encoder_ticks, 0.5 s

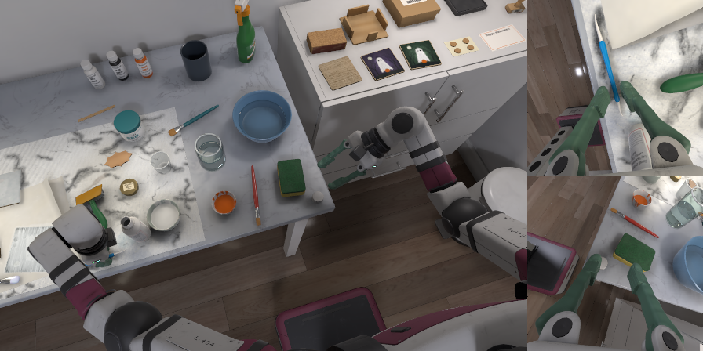R joints 32 8 75 -124 98 -79, 462 -19 94, -4 71 -70, 99 11 4, 44. L joints 33 54 37 -144 82 66, 441 564 25, -2 20 -98, 99 11 0, 18. Torso joints 701. Camera 169 231 868, 39 -11 -91, -28 -96 -1
2417,2137,2902,633,3166,1148,44,2422,2667,2469,405,2979,2793,18,701

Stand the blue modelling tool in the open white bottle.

2419,2136,2898,631,3165,1147,44,2432,2654,2427,394,2946,2780,18,701
